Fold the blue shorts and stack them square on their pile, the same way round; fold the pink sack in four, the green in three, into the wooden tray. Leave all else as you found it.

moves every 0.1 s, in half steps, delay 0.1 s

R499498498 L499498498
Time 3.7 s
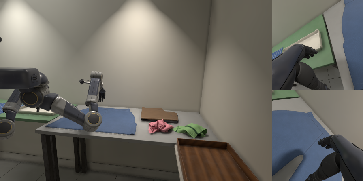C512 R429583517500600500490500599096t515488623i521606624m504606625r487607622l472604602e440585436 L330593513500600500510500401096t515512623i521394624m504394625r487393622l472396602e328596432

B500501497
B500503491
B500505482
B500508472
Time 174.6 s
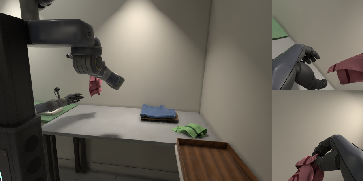C512 R418515550523571567523429567000t516549621i524557625m504555625r488551622l472552610e466537482 L392577541587500549549500413059t515490625i521416626m504416625r487416622l472414610e339581419

L525498514500494500500t500498500m500503500r500502500l500502500
L521500512t500494500i500503500
L517498510500496500500t500501500i500501500
L516500508t500501500
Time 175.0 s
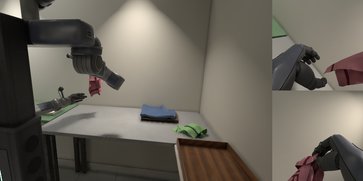C512 R418515550523571567523429567000t516549621i524557625m504555625r488551622l472552610e466537482 L397577544586500552552499414052t515486625i521419626m504419625r487417622l472416610e342582422

L516502508501496502500
L518498507r500502500l500502500
L520496510500496500500t500495500i500503500m500502500
L522498513500494500500t500499500i500502500l500501500
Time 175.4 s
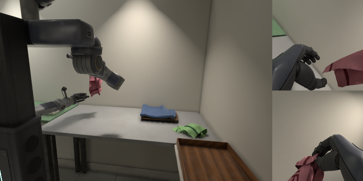C512 R418515550523571567523429567000t516549621i524557625m504555625r488551622l472552610e466537482 L401578547584501554554500416052t515487625i521419626m504419625r487419622l472418610e349582423

L526494516502494499500t500496500i500502500r500502500l500501500
L527494517502494499500t500500499m500501500
L526496516500494500500
L521496512t500501500i500501500m500501500l500501500
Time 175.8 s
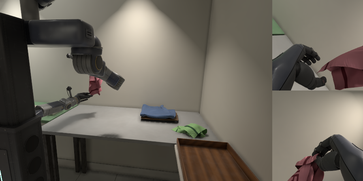C512 R418515550523571567523429567000t516549621i524557625m504555625r488551622l472552610e466537482 L406577552581500558558500419049t515484624i521421626m504421625r487421622l472418610e361579425

L516496508500498500500
L508498504
L503500500500498500500
hold
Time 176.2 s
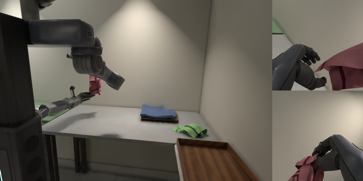C512 R418515550523571567523429567000t516549621i524557625m504555625r488551622l472552610e466537482 L409577553581500559559500419048t515485624i521422626m504421625r487421622l472419610e366578426

L498498497
hold
hold
Lt500495500i500506500m500505500r500505500l500503500
hold
